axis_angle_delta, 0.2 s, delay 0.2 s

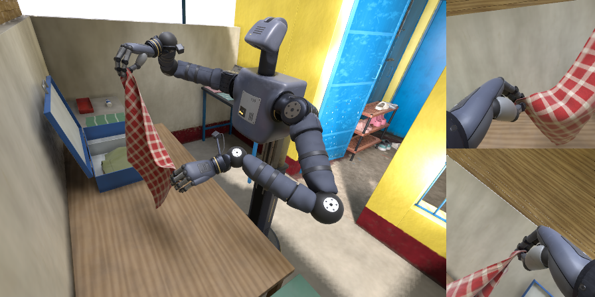R 579 -118 618, 58 21 -78, 74 27 62, 0, tips 12 50 120, 20 54 126, 4 54 126, -12 47 122, -28 49 110. L 514 133 320, 53 -47 -70, -85 -28 -45, 0, tips 16 -47 121, 22 -56 125, 4 -53 124, -13 -49 121, -28 -52 109. Base. Camera 714 687 806, -49 -70 -52, -84 53 7

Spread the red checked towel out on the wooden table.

right position: 1.2 -0.9 -2.0; rotation: -0.12 0.21 -0.97 2.4; thumb: 0.6 1.9 -1.0; index: -0.1 -1.8 -0.8; middle: 0.1 -1.0 -0.5; ring: 0.0 0.0 0.0; little: 0.0 0.0 0.0
left position: 1.3 4.0 2.2; rotation: 0.97 -0.17 -0.18 8.0; thumb: 0.3 -2.2 -1.2; index: -0.3 1.8 -0.7; middle: 0.1 0.7 -0.3; ring: 0.0 0.0 0.0; little: 0.0 0.0 0.0
base: 0.0 0.0 0.0
